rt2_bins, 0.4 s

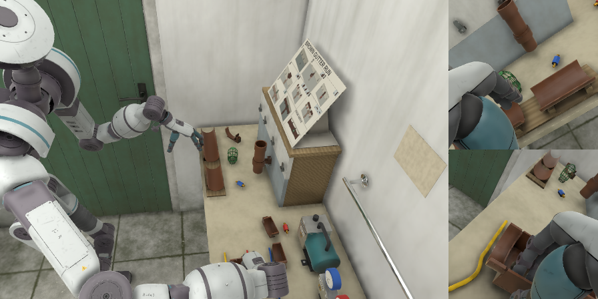R 706 -397 64, 0 0 -100, -4 100 0, 17, tips 22 39 154, 33 76 155, 9 77 154. L 509 229 152, 0 0 -100, -100 0 0, 119, tips 21 14 152, 30 -130 154, 6 -130 154. Base. Camera 524 -922 1161, 11 74 -66, 99 -13 2

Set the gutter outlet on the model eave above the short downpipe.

0 128 128 128 128 128 128 245 128 134 128 128 123 128 128 123 128 128 128 128 128 128 128 0 128 128 128 128 128 128 128 128 128 128 128 128
